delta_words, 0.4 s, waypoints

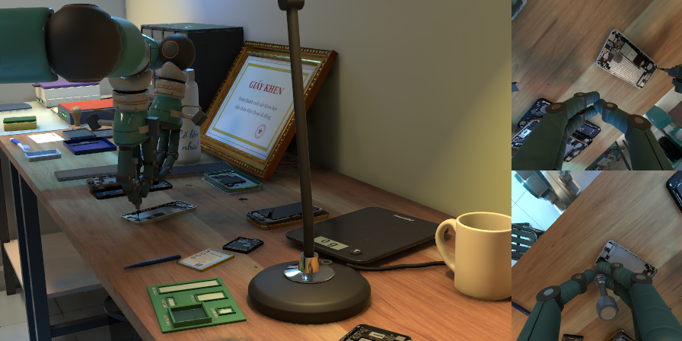R -216 328 1169, -4 100 9, 23 -7 97, 4, tips 0 -11 145, 12 8 146, -12 12 145. L -202 335 1324, -20 95 -24, -33 -29 -90, 0, tips 0 4 145, 12 -4 146, -12 -5 146. Base. Camera 391, -1 25 97, 100 2 0

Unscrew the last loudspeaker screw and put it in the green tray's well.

R down 3 close 4t500515493i500494498m500483492 L right 0t500498499i500501499m500501500 B500500500
